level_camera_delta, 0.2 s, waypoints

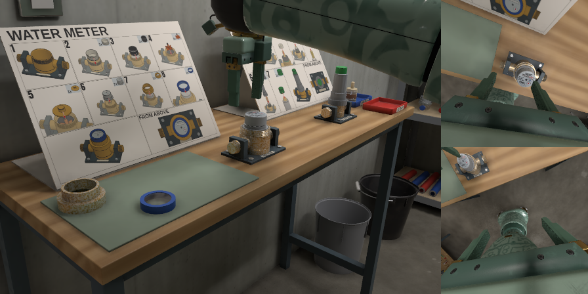R 339 1 788, 0 100 0, 75 0 67, 110. L 55 191 821, 0 100 1, 60 -1 80, 74. Base. Camera 319, 1 35 94, 100 -2 0

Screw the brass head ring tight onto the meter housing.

R499500500500500500500 L460507467500494500500 B500500500
